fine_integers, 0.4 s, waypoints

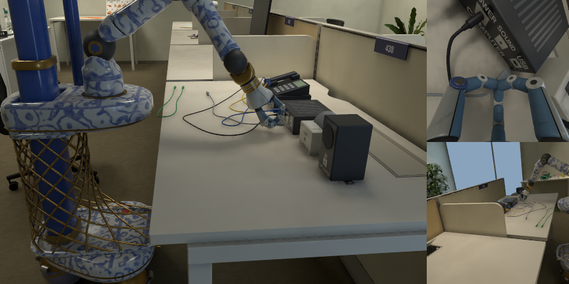R 650 -200 783, 56 0 -83, 31 -93 21, 1, tips 0 -9 133, 5 3 131, -8 6 134. Base. Camera 334 -1367 1195, 8 92 -37, 100 -9 0
65015,-19990,78304,28447,5541,8722,52,0,-926,13334,507,282,13072,-761,603,13359,0,0,0

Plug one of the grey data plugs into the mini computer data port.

65830,-19863,78704,28261,5601,9409,51,0,-123,12718,-198,-119,12544,339,-195,12444,-21,-7,0
